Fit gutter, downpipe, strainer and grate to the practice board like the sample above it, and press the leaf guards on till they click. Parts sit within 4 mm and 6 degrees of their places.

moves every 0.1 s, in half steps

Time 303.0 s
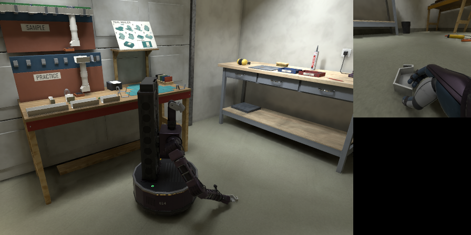C521 R603815626515576563597500477026t513520604i520558606m505559605r492534555l482533550e536741566

Ri500494500m500496500
Rt500504500i500494500m500496500
Rt500504500i500494500m500496500
Rt500504500i500494500m500496500
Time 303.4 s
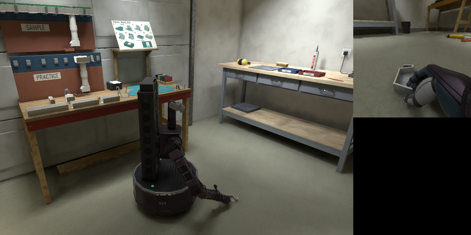C521 R603815626515576563597500477015t513525604i520551606m505554605r492534555l482533550e536741566

Rt500504500i500494500m500496500
Rt500504500i500494500m500496500
Rt500504500i500494499m500496500
Rt500505500i500495499m500496500
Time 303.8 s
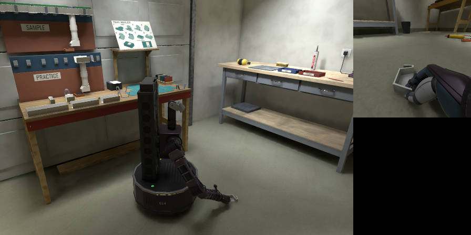C521 R603815626515576563597500477006t513529605i520545606m505550605r492534555l482533550e536741566

Rt500505500m500496500
Rt499500500i500499500m500496500
Rt500499500m500496501
Rm500496500
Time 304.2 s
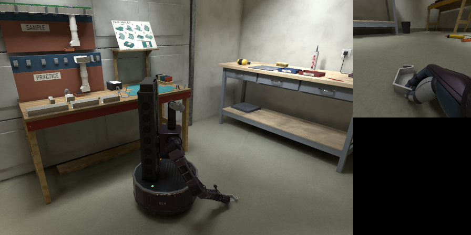C521 R603815626515576563597500477003t513529605i521544606m505545606r492534555l482533550e536741566

Rt502523491i497489496m500492495r500500499l500500499
Rt506541476i494480490m499484488r500500498l500500498
Rt509549460i492474483m498479482
Rt509546461r500500498l500500498
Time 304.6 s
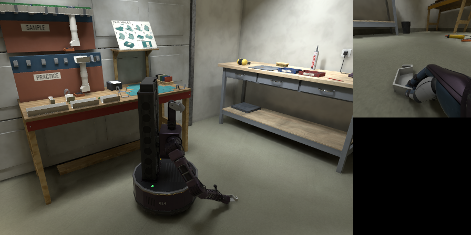C521 R603815626515576563597500477000t512533604i520543605m505543604r492534553l482533548e536741566

Rt509546461i491473482m498477483r500500498l501500498
Rr500500498
Rr500500498l500500498
R500496500
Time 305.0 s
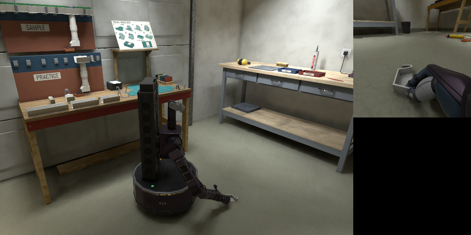C521 R603815626515576563597500477000t512534604i520543605m505544604r492534551l482533546e536741566

R501482501r500500498l500500498
R501462501
R501432499r500500498l500501498
R501408499e530438449
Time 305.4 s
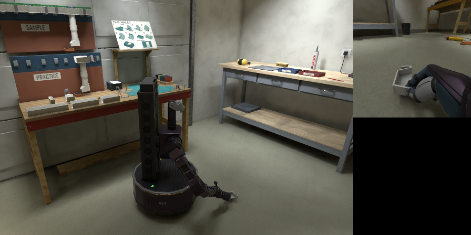C521 R603804626515576563597499477000t512534604i520543605m505544604r492534549l482534544e539736561

R500392500e531428447
R499390501r500501499l500501499e527428452
R500392500e520432459
R500400500e516438466
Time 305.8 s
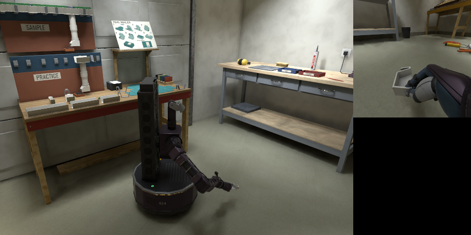C521 R603785626515576563597499477000t512534604i520543605m505544604r492535548l482535543e544722551

R500424500
R500452500t511545462i491473482r499501499
R501474501
R501486501m498475481
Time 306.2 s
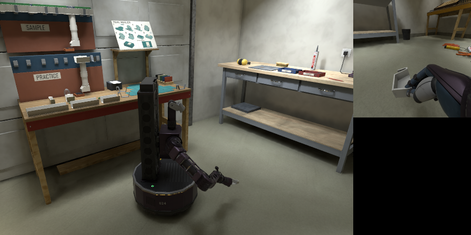C521 R603773626515576563597500477000t510535603i520542605m505545605r491536547l482535542e546715547

hold
R500496500
hold
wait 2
R499496501
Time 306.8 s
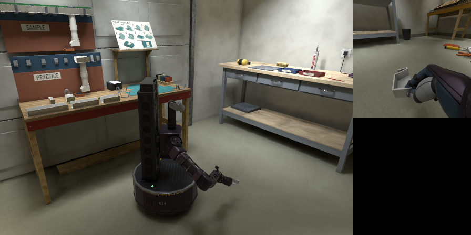C521 R603772626515576563597500477000t510535603i520542605m505545605r491536547l482535542e546714547

R499488501e501486501
R500480500e501476501
R500472500e500470500
R500466500e500466500
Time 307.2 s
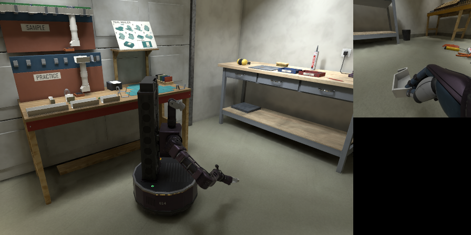C521 R603768626515576563597500477000t510535603i520542605m505545605r491536547l482535542e546710547

R500456500t513544463i491472481m498475480e500458500
R500450500e499454499
R500444500e500450497
R500448500e501452499
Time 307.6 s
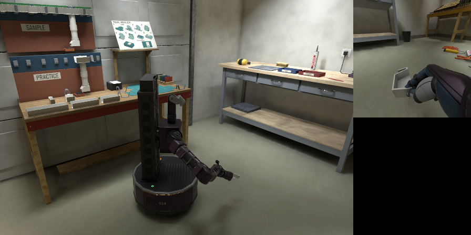C521 R603758626515576563597500477000t511534603i520542605m505545605r491536547l482535542e546700547

R500454500e500456500
R499454501e500456500
R499454501e500458500
R501456501e500458500
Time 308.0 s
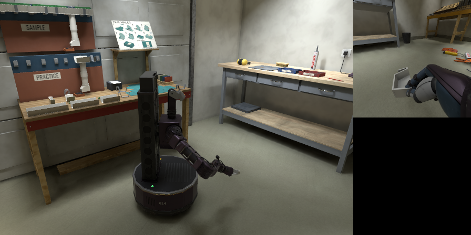C521 R603748626515576563597500477000t511534603i520542605m505545605r491536547l482535542e546691547

R501458501e500458500
R499458501e500458500
R499456501e499458499
R500458500t514545462e499458499
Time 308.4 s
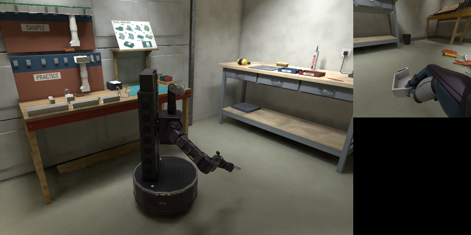C521 R603739626515576563597500477000t511534603i520542605m505545605r491536547l482535542e546682547

R500460500e500460500
R500460500e500460500
R499456501e500458500
R499456501e500458500
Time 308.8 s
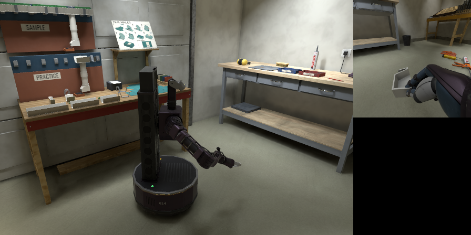C521 R603731626515576563597500477000t511534604i520542605m505545605r491536547l482535542e547673547

R500458500e500460500
R500460500e500462500
R500460500e500462500
R499462501e500462500
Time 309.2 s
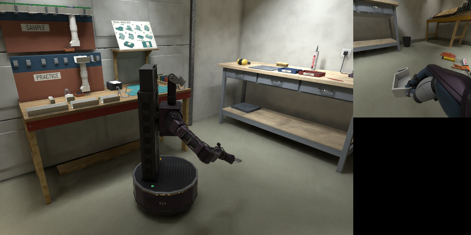C521 R603722626515576563597500477000t511534604i520542605m505545605r491536547l482535542e547665547

R499462501e499462501
R499458501e499460501
R500454500e499456499
R500456500e500458500
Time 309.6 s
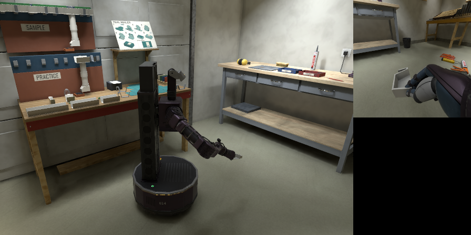C521 R603714626515576563597500477000t511534604i520542605m505545605r491536547l482535542e546656547

R500458500i491471480m498474479e500458500
R499460501e500460500
R499460501e500460500
R500458503e500460500
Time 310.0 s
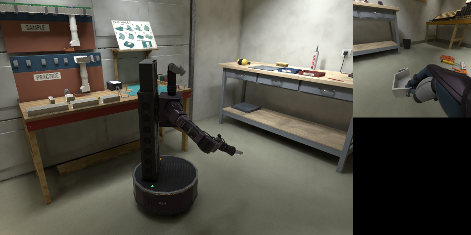C521 R603705626515576563597500477000t511534604i520542605m505544605r491536547l482535542e546647547

R501456501e500458500
R500458500e499458499
R499464501e497462500
R499472501e497466503
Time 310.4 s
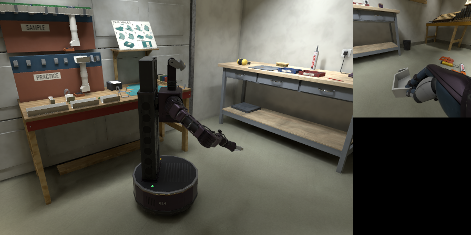C521 R603697626515576563597500477000t511534604i520542605m505544605r491536547l482535542e546639547

R499478501e499476501
R500486500e499486499
hold
hold
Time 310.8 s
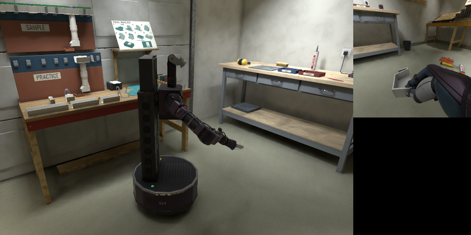C521 R603694626515576563597500477000t511534604i520542605m505544605r491536547l482535542e546635548

Rt514545462
hold
hold
hold
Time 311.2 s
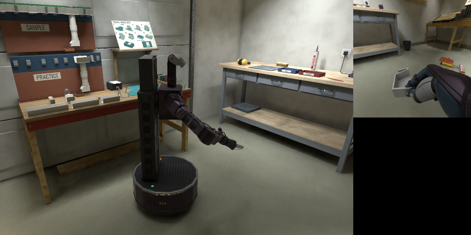C521 R603694626515576563597500477000t512534604i520543605m505544605r491536547l482535542e546635547

R499494501
R499486501e500486500
R499476501e500476500
R500470500e500468500
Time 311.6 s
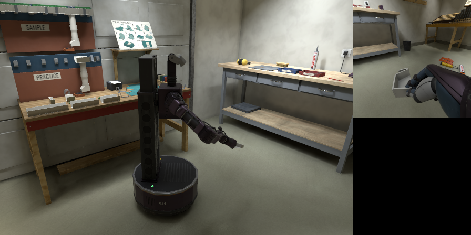C521 R603691626515576563597500477000t512534604i520543605m505544605r491536547l482535542e546633547

R500464500e499464499
R500456500e499458499
R499448501e500454497
R499448501e500454497
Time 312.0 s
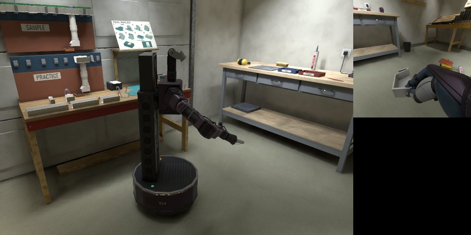C521 R603682626515576563597500477000t512534604i520543605m505544605r491536547l482535542e546624547

R499452501e500454497
R499454501t514544463i491470479e500456500
R499454501e500456500
R499454501e500456500
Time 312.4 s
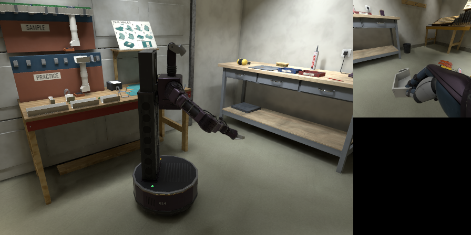C521 R603672626515576563597500477000t512534604i520543606m505544605r491536547l482535542e546614547

R499458501e500458500
R500458503e500458500
R500458503e500458500
R500454500e499458499
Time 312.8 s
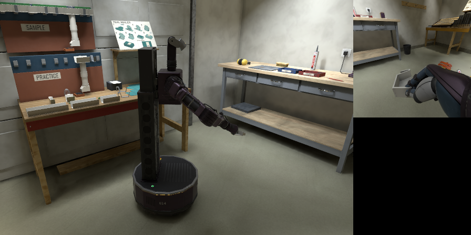C521 R603663626515576563597500477000t513534604i520543606m505543605r491536547l482535542e547605547

R500456500e499458499
R499458501e500458500
R499460501e500460500
R499460501i490469478m498477481e499462499
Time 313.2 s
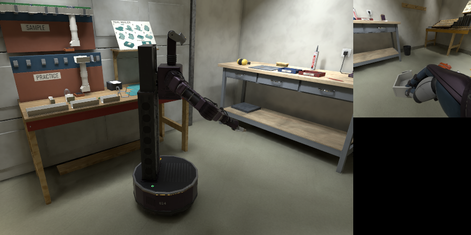C521 R603654626515576563597500477000t514534604i520544606m505543604r491536547l482535542e547597547

R499460501e499460499
R499456501e500458500
R499456501e500458500
R500458500e500460500
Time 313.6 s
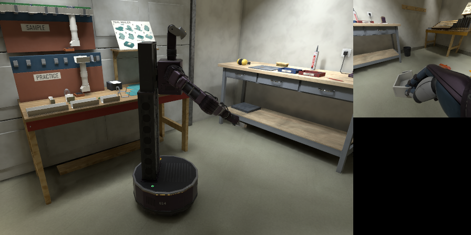C521 R603645626515576563597500477000t514534604i520543606m505543604r491536547l482535542e547588547

R499462501e500462500
R499462501e500464500
R500462503e500464500
R500464503e499464501
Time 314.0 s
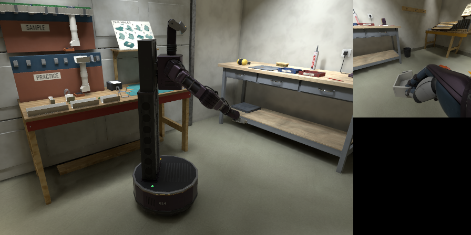C521 R603638626515576563597500477000t514534604i520543606m505543604r491536547l482535542e547580547

R499458501e497458500
R499454501e499454499
R499454501e499456499
R499456501e499456499
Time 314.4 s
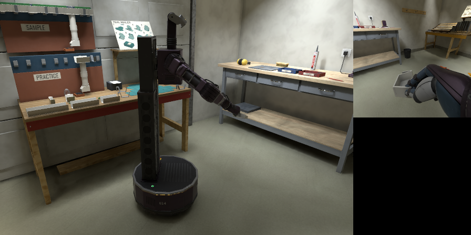C521 R603629626515576563597500477000t514534604i520543606m505543604r491536547l482535542e546571547

R499454501e499454499
R499454501e500454500
R499456501t511545464m498478482e500456500
R499462501e499460501
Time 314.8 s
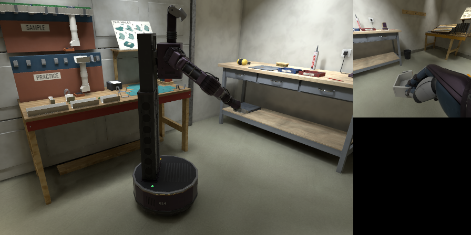C521 R603619626515576563597500477000t514534604i520543606m505543604r491536547l482535542e546561547

R500472500e499468501
R500480503e499478501
R499488501
R499494501
